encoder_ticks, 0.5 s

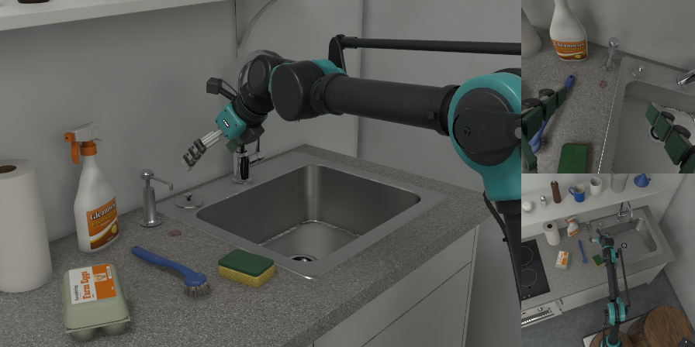R joints 105 23 97 17 50 155, 46 -861 1115, 4 -68 -73, -100 -6 0, 116. Camera 850 62 1561, -67 -65 -37, -69 72 -2
3244,2312,3148,2237,2612,3811,116

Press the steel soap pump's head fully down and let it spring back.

done
